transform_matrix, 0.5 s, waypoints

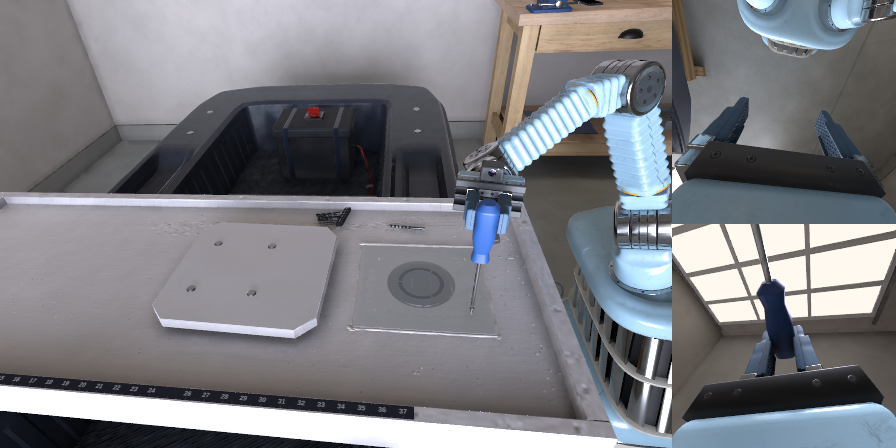R 453 -644 963, 96 -20 20, 20 98 0, 28. L 311 -31 961, 0 0 -100, 0 100 0, 94. Camera 925 -758 1298, -80 -14 -59, -13 99 -7
right matrix: 0.199 0.201 0.959 0.453 -0.043 0.980 -0.196 -0.644 -0.979 -0.002 0.204 0.963; gripper: 0.028
left matrix: -1.000 0.001 -0.002 0.311 0.001 1.000 0.001 -0.031 0.002 0.001 -1.000 0.961; gripper: 0.094

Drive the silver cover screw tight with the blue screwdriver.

right matrix: 0.143 0.582 0.800 0.451 -0.107 0.813 -0.572 -0.646 -0.984 -0.004 0.178 0.955; gripper: 0.000
left matrix: -1.000 0.001 -0.001 0.311 0.001 1.000 0.000 -0.032 0.001 0.000 -1.000 0.961
